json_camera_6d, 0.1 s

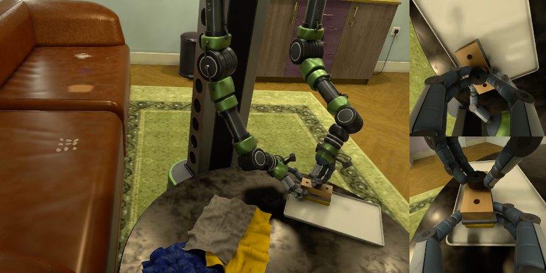R 357 185 1221, 78 62 8, -30 48 -82, 50, tips 0 -33 145, 12 31 146, -12 35 146. L 402 154 1184, -8 84 53, -79 28 -55, 26, tips 0 24 145, 12 -19 146, -12 -18 146. Base. Camera 1284, 9 -84 -53
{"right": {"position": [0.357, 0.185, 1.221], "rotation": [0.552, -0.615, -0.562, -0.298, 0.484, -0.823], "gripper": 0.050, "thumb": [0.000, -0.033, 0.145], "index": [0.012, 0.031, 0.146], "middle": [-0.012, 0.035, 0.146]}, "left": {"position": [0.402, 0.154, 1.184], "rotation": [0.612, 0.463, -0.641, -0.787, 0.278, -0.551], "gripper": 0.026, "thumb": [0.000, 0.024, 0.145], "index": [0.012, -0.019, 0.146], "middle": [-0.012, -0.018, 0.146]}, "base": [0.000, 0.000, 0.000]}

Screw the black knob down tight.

{"right": {"position": [0.357, 0.185, 1.222], "rotation": [0.552, -0.614, -0.564, -0.299, 0.486, -0.821], "gripper": 0.035, "thumb": [0.000, -0.021, 0.143], "index": [0.012, 0.024, 0.144], "middle": [-0.012, 0.022, 0.144]}, "left": {"position": [0.403, 0.154, 1.183], "rotation": [0.084, 0.536, -0.840, -0.993, -0.028, -0.117], "gripper": 0.011, "thumb": [0.000, 0.013, 0.141], "index": [0.012, -0.009, 0.144], "middle": [-0.012, -0.011, 0.143]}, "base": [0.000, 0.000, 0.000]}
